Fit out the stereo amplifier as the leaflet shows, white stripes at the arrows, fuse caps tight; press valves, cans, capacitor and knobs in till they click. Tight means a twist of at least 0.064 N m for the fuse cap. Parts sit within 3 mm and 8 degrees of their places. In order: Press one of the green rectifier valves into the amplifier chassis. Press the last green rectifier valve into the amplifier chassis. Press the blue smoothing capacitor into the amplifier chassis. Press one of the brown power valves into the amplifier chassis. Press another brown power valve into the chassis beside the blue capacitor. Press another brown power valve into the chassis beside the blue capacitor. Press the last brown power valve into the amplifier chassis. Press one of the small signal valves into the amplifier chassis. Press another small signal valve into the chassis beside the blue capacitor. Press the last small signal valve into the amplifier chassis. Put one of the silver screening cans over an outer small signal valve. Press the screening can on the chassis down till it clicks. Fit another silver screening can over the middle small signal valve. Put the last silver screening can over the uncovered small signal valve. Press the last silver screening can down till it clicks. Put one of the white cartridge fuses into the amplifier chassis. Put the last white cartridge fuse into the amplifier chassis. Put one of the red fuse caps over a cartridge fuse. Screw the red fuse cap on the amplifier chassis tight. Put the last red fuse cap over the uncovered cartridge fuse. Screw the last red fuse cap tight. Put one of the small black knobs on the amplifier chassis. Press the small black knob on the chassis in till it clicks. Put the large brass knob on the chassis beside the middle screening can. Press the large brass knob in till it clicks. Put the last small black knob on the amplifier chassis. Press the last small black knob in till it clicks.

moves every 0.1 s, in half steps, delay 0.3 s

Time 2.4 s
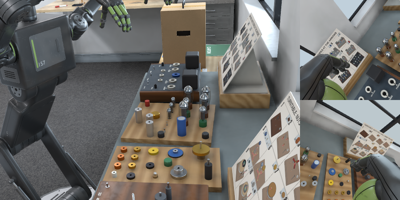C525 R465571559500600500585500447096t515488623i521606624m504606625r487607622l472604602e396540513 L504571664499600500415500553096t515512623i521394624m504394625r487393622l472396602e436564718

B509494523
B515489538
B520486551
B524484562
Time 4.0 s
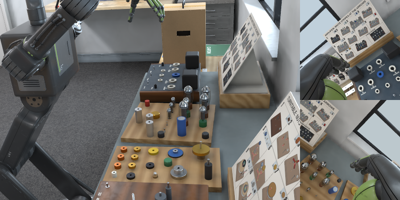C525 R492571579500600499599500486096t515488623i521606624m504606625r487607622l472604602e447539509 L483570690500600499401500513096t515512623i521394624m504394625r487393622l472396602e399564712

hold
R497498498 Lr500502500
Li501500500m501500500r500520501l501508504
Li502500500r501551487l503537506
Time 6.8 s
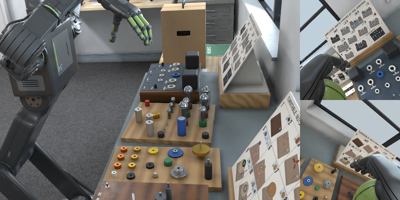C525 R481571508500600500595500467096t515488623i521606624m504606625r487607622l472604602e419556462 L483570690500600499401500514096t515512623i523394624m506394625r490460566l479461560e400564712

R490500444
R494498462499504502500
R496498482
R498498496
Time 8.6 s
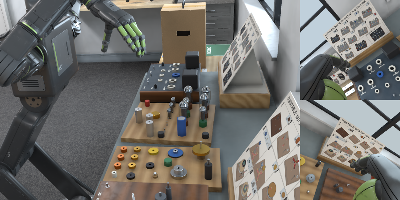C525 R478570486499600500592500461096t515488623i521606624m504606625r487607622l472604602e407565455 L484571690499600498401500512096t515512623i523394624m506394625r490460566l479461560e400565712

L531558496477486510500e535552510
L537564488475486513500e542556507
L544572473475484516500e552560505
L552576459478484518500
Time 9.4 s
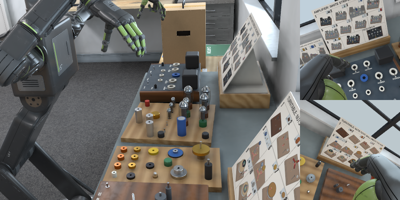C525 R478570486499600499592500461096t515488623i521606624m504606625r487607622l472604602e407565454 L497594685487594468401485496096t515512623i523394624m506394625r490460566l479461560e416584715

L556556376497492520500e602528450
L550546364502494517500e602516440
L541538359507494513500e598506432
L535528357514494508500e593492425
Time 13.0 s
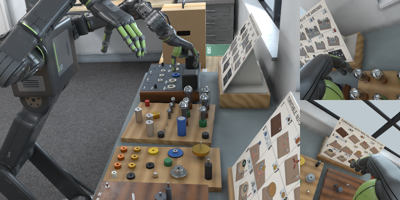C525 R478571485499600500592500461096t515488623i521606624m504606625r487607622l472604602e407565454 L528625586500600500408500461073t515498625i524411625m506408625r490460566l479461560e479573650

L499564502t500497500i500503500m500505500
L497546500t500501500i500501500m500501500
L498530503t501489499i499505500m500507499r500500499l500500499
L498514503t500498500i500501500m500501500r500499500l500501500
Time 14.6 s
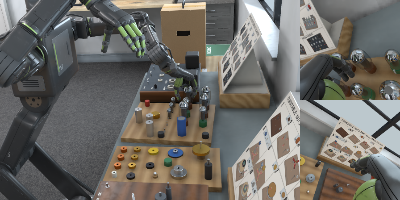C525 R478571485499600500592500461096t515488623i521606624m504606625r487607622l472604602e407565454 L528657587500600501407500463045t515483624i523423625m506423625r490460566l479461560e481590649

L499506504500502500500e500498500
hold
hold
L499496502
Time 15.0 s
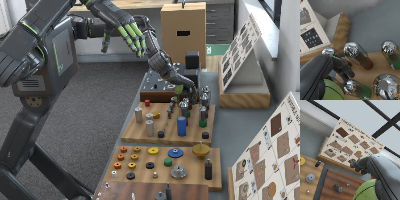C525 R478570485499600500592500461096t515488623i521606624m504606625r487607622l472604602e407565454 L528664587500600501407500463045t515483624i523423625m506423625r490460566l479461560e481593649

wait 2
Lt500495500i500505500m500504500
hold
Lt500495500i500505500m500504500
Lt500496500i500505500m500504500
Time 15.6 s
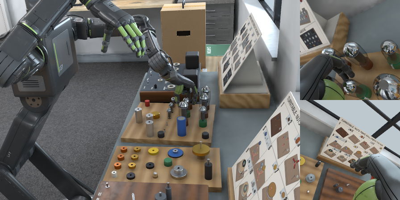C525 R478570485499600500592500461096t515488623i521606624m504606625r487607622l472604602e407565454 L528664587500600501407500464045t515483624i523423625m506423625r490460566l479461560e481594649

Lt500497500i500505500m500504500
Lt500497500i500505500m500504500
Lt500496500i500505500m500504500
Lt500496500i500505500m500504500
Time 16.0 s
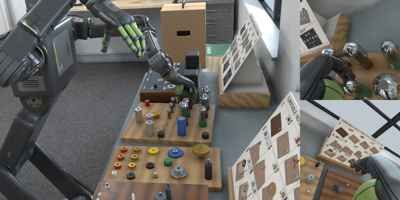C525 R478571485499600500592500461096t515488623i521606624m504606625r487607622l472604602e407565454 L528664587500600501407500464034t515478624i523430625m506428625r490460566l479461560e481594649

Lt500501500i500500499m500504500
Li500500499m500504500
Lm500504501
Li500499500m500504500
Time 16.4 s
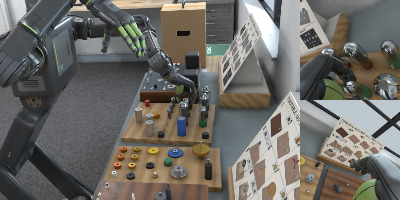C525 R478571485499600500592500461096t515488623i521606624m504606625r487607622l472604602e407565454 L528664587500600501407500464027t515475624i524434626m506433625r490460566l479461560e481594649

Lt501494499i500501500m500501499
Lt501486497i499505499m500504497r500500497l500500497
Lt501484497i499506499m500505498l501500497
Li499507498m500507497r500500497
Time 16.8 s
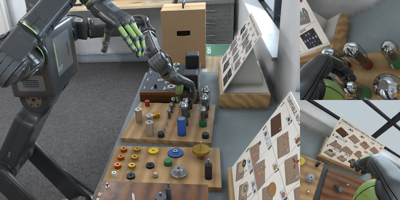C525 R478571485499600500592500461096t515488623i521606624m504606625r487607622l472604602e407565454 L528664587500600501407500464027t515477624i524434625m506437626r490460566l479461560e481594649

L499492502t501484496i499508498m500508497r500500497l501499497
L499484502t501481494i499510497m500510495
L499466504m499510496r500500497l500500498
L498446506t501480494i499511497m499511496r500500497l500500498
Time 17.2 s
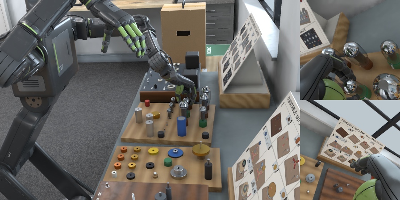C525 R478571485499600500592500461096t515488623i521606624m504606625r487607622l472604602e407565454 L528664587500600501407500464023t515473624i523434625m506436625r490460563l479461557e481594649

L501424516498502499500l500500498
L501406528500506500500r500499497l500499498e493448532
L502396540500508500500e487440543
L504394544500508500500t502478493i498512496m500511495l500499498e483444545
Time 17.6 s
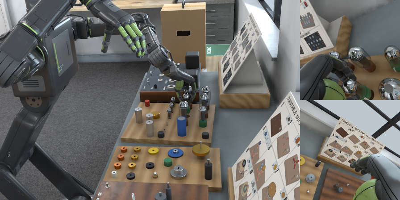C525 R478571485499600500592500461096t515488623i521606624m504606625r487607622l472604602e407565454 L528657588500600501407500464022t515473624i524434625m506437625r491460560l479460554e481590650

L509408557500510500500r499499499
L511430577500514500500t502477493l500499499
L514460597500518500500t502476492m500511495r499499499
L515482608500520500500i498512496m500512495r500498499
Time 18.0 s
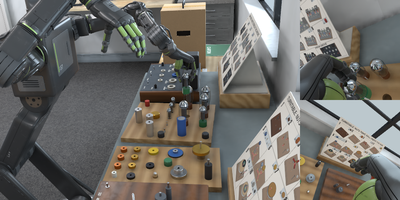C525 R478571485499600500592500461096t515488623i521606624m504606625r487607622l472604602e407565454 L529636595500600500405500468022t515473624i524435625m506437625r491459557l479459552e478579659

L517496612500522500500t502475491i498513496e448506586
L517498612500522500500t503472490i497514495m499513494
L515496611500520500500m499514494
L515498611500520500500
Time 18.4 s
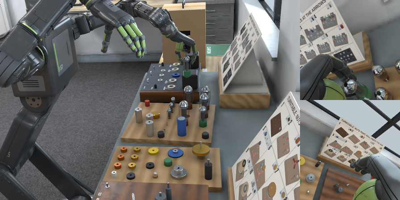C525 R478571485499600500592500461096t515488623i521606624m504606625r487607622l472604602e407565454 L532626614500600500402500481022t515473624i524435625m506438625r490458556l478458551e470577677

L517500609500522500500i498515495
L517502609500522500500
L517510609500522500500
L516526603500520500500e468510525
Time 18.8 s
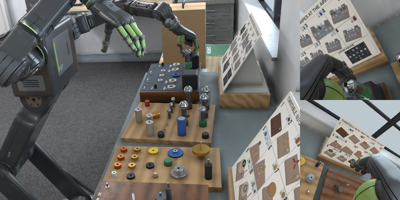C525 R478570486499600500592500461096t515488623i521606624m504606625r487607622l472604602e407565454 L536626638500600500400500496022t515473624i523435625m505438625r490457556l478458551e458580693

L516540601501520498500
L515546598501520498500
L513548588500518500500
L509542570500514500500
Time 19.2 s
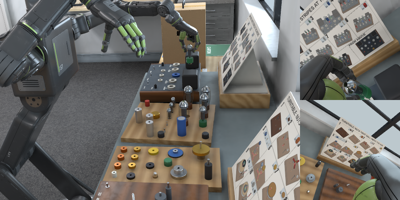C525 R478570486499600500592500461096t515488623i521606624m504606625r487607622l472604602e407565454 L540630661499600499401499512022t515473624i524435625m505438625r490457556l478458551e448583701

L506534548501510498500
L502526527501506498500
L499514512
hold
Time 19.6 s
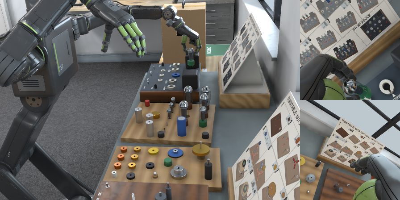C525 R478570486499600500592500461096t515488623i521606624m504606625r487607622l472604602e407565454 L542640681499600499403500525022t515473624i524435625m505438625r490457556l478458551e446587703

hold
L498496499
hold
L499500502t503468487i498517494m500515493
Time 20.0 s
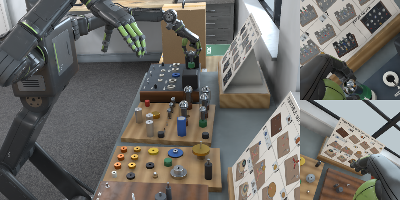C525 R478570486499600500592500461096t515488623i521606624m504606625r487607622l472604602e407565454 L543644685500600500404500528022t515473624i524435625m505438625r490457556l478458551e446589703

L498504503497496500500t503467487
L496506505497494500500m500516493
L496506505497494500500
L496508505498494499500
L498508503
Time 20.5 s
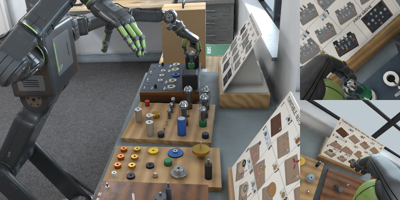C525 R478570486499600500592500461096t515488623i521606624m504606625r487607622l472604602e407565454 L543645685500600499403500525021t514473624i525435625m506437625r490457556l478458551e446589703

L497506500500498500500
L497508500
L497508500
L497508500
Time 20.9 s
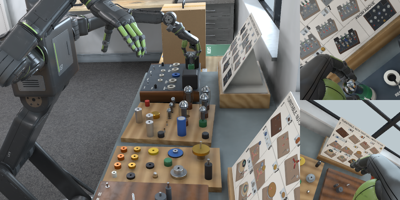C525 R478570486499600500592500461096t515488623i521606624m504606625r487607622l472604602e407565454 L543647686500600498403501523021t514472624i525435625m507437625r490457556l478458551e445590703

L496508499
L496510499t506467487
L496514499
L496516499
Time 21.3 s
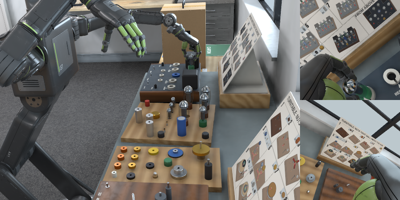C525 R478570486499600500592500461096t515488623i521606624m504606625r487607622l472604602e407565454 L543649687500600498402501522021t513472624i525435625m507437625r490457556l478458551e445591703

L494520501
L494524501
L493528502
L493530502
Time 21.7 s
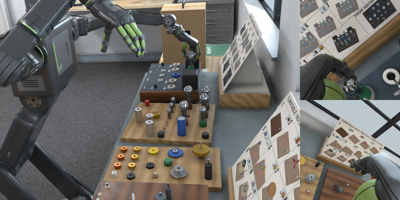C525 R478570486500600500592500461096t515488623i521606624m504606625r487607622l472604602e407565454 L543650686501600498402502522021t514472624i525435625m507437625r490457556l478458551e445591703

L493530502
L494526501
L494518501
L496508499
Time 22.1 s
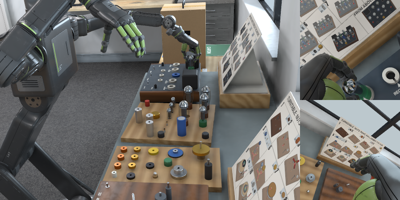C525 R478570485500600500592500461096t515488623i521606624m504606625r487607622l472604602e407565454 L543651687502600498402502522021t514472624i525435625m507437625r490457556l478458551e445592703

L496502499
hold
Lt505467486i497516495
hold
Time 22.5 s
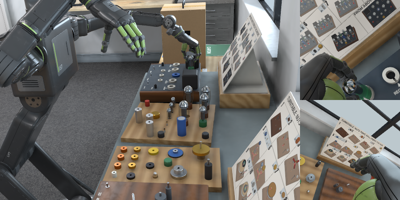C525 R478571486499600500592500461096t515488623i521606624m504606625r487607622l472604602e407565454 L543651687500600498402501522021t514472624i525435625m507437625r490457556l478458551e445591703

hold
L497502498t502483495i498509498m499509497
L497500498t500501500i500501500m500501500
L497496498t500502500i500498500m500498500
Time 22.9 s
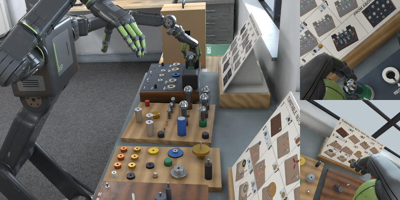C525 R478570486499600500592500461096t515488623i521606624m504606625r487607622l472604602e407565454 L542651687501600498402501522021t514472624i525435625m507437625r490457556l478458551e445591703

L496490499t500504500i500496500m501496500
L496470499t501509500i500490500m500488500r500501502l500501501
L497446498t501511500i499488500m500485499r500503503l500500503e499480502
Re497496500 L497424498t501507500i499493500m500490499r500501505l500501504e500474500
L497412490500502500500i499498500m500497500r500501503l501503504e501474498
L496434459500506500500r500500502l501502505
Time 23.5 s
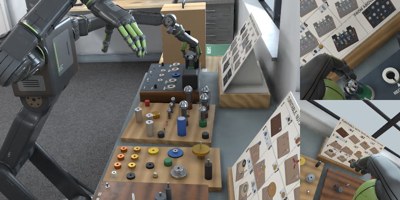C525 R478570486499600500592500461096t515488623i521606624m504606625r487607622l472604602e407565454 L542648687500600498403501522032t514477624i525429625m507431626r490457556l478458551e445591704

L499462423500512500500r500500502
L498492405502516501500r500500502
L497506396502516501500m500501500r500500502l500500502
L495514395500516500500r500500502
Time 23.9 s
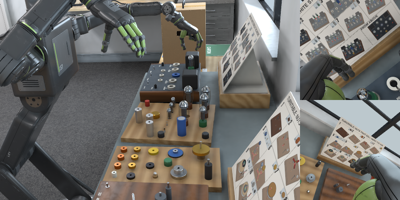C525 R478570486499600500592500461096t515488623i521606624m504606625r487607622l472604602e406564454 L542632681500600497403501525047t515484624i524422625m507422626r490459561l479461557e446585703

L495514395501516498500r500500502e532494475
L496512398501516498500r500500502
L496512398500516500500
L497514396500516500500r500501501
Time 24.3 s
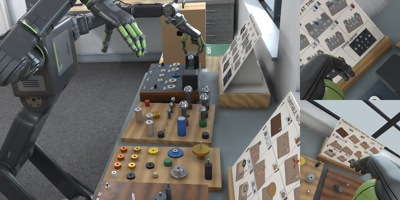C525 R478570486499600500592500461096t515488623i521606624m504606625r487607622l472604602e406565454 L542634658499600498407500537047t515484624i524422625m507423626r490459564l478461560e452585698

L497514396498516499500
L496512398498516499500e543502455
L496512398500516500500e541496451
L496514401500516500500
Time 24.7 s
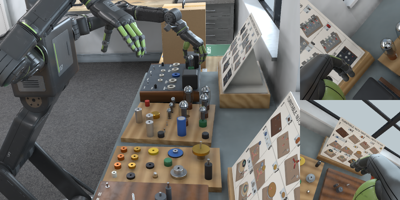C525 R478570486499600500592500461096t515488623i521606624m504606625r487607622l472604602e406565455 L542637636499600499412500548047t515484624i524422625m507423626r490460566l478461560e460586691

L496514401500516500500
L497512399501516498500
L497512399501516498500
L496514398500516500500e536508427
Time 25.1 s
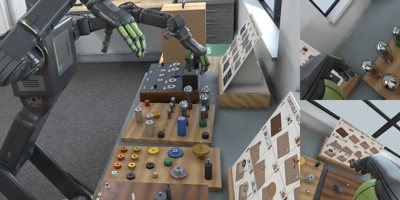C525 R478571486499600500592500461096t515488623i521606624m504606625r487607622l472604602e406565454 L542640616499600499418500557047t515484624i524422625m507423626r490460566l478461560e467586682

L496516398498516499500e533508425
L496518401498516499500e530510422
L495526405500516500500
L497522416501514498500
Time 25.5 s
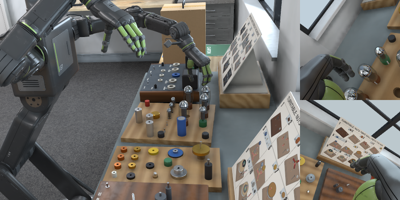C525 R478570486499600500592500461096t515488623i521606624m504606625r487607622l472604602e406564454 L542644591499600500426499568047t515484624i524423625m507423626r490460566l478461560e477588664

L497520432498510499500
L500514452498508499500
L498510470
L498502486
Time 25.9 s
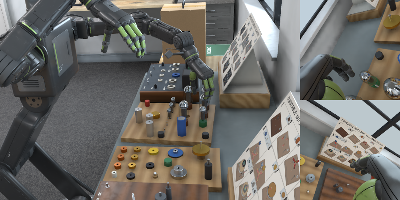C525 R478571485499600500592500461096t515488623i521606624m504606625r487607622l472604602e406565454 L542649573499600501434499575047t515484624i524423625m507423626r490460566l478461560e481591651

hold
L498498503500502500500
hold
hold
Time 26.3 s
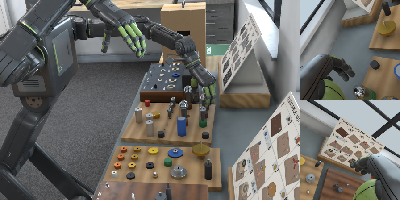C525 R478571485499600500592500461096t515488623i521606624m504606625r487607622l472604602e406564454 L542652565499600500437499577047t515484624i524423625m507423626r490460566l478461560e482593643

L499510502
L502526501498502499500
L502542501498504499500
L503550502e498526486
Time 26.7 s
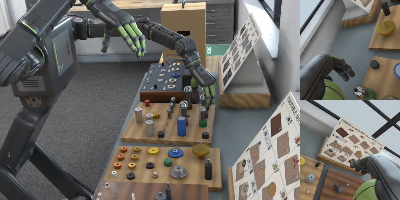C525 R478570485499600500592500461096t515488623i521606624m504606625r487607622l472604602e406564454 L542652565499600500437499578047t515484624i524423625m507423626r490460566l478461560e482593643

L500542503500502500500
L500522503
L498508503
hold
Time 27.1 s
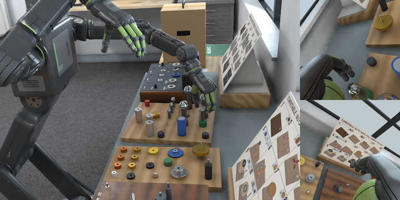C525 R478570485499600500592500461096t515488623i521606624m504606625r487607622l472604602e406564454 L543662565500600500439500579047t515484624i524423625m507423626r490460566l478461560e481599641

L498498503
hold
Lt500495501i500505500m500506500
hold
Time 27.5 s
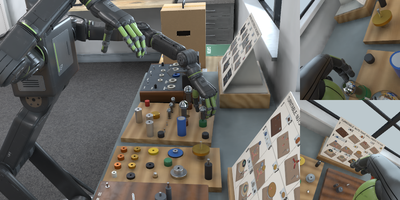C525 R478571485499600500592500461096t515488623i521606624m504606625r487607622l472604602e406564454 L543664565500600500439500579047t515484624i524423625m507423626r490460566l478461560e481600641

Li500506500m500506500
Lt500495500i500506500m500506500
Lt500495500i500506500m500506500
Lt500494500i500506500m500506500
Lt500494500i500506500m500506500
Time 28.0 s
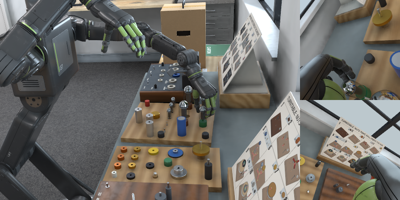C525 R478571485499600500592500461096t515488623i521606624m504606625r487607622l472604602e406564454 L543664565500600500439500579037t515480625i524428625m507429626r490460566l478461560e481600641

Lt500499500i500506500m500501500
Lt501493498i499503499m499503498
Lt502481494i498507497m499508496r500499498l500500498
Lt502475492i498509496m499511495r500500497l501500497
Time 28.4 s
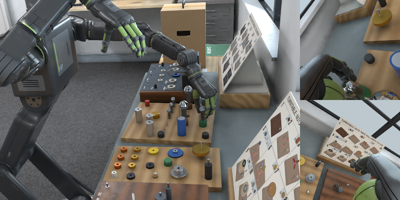C525 R478571485499600500592500461096t515488623i521606624m504606625r487607622l472604602e406564454 L543664565500600500439500579025t515475625i524435626m507435626r490460566l478461560e481600641

Lt502477493i498511497r500500497
L498496503t501479494m500511496r500500497l501499497
L498488503r500500497
L498476503r500500497l500500498
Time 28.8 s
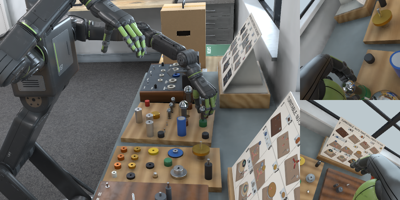C525 R478571485499600500592500461096t515488623i521606624m504606625r487607622l472604602e406564454 L543664565500600500439500579023t515473624i524435625m506436625r490460564l479461558e481600641

L498454506r500500497l500500498
L497434510
L497416523500498500500r500499497l500499498
L497402536500496500500e499444537
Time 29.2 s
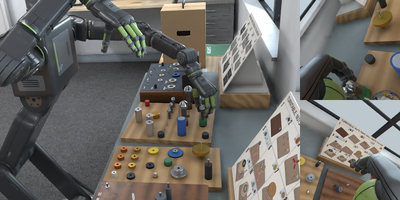C525 R478571485499600500592500461096t515488623i521606624m504606625r487607622l472604602e406564454 L543661565499600500439500579023t515473624i524436626m506436625r490460560l479460555e481597642

L497396546500494500500t502477493i499512496l500499498
L495400552500494500500t502476492m500512495r499499499
L495418569500492500500t502473491i498514496m499513495l500499499
L497442586500488500500t503470489i497514495m499514494r499498499
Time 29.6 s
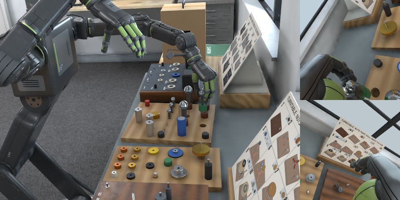C525 R478571485499600500592500461096t515488623i521606624m504606625r487607622l472604602e406564454 L543642570500600500437500578023t515473624i524436626m506436625r491459557l479459552e481587650

L497468602500486500500e474480573
L497486609500486500500
L494494612500486500500i498515495
L494492612502484501500
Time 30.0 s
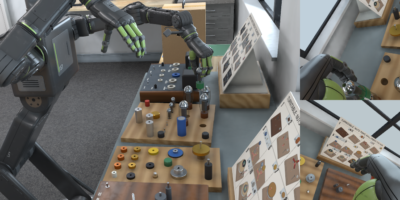C525 R478571485499600500592500461096t515488623i521606624m504606625r487607622l472604602e406565454 L543626586501600500432501573022t514473624i524436625m506436625r490458556l478458551e476580665

L497494612502484501500
L498494610500486500500e457500563
L495494610500486500500
L497492612500484500500
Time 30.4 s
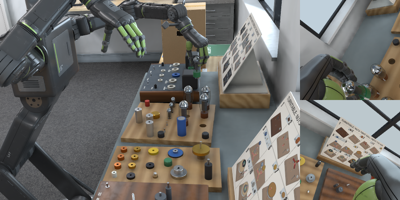C525 R478570486499600500592500461096t515488623i521606624m504606625r487607622l472604602e406565454 L542625610500600500424500564022t514473624i525436625m506436625r490457556l478458551e468581681

L495496610500484500500
L495496610500484500500
L497500609502486501500
L498512604502486501500e464506530
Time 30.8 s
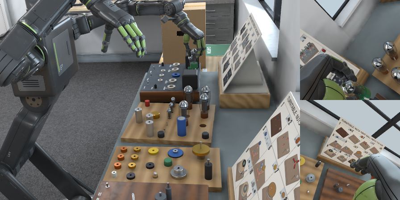C525 R478570486499600500592500461096t515488623i521606624m504606625r487607622l472604602e406564454 L541625631501600500418501557022t514473624i525436625m506436625r490457556l478458551e460581690

L497546586500488500500e470514525
L497574563500492500500e478524518
L498578542500494500500e487524510
L498564532500494500500e494518505
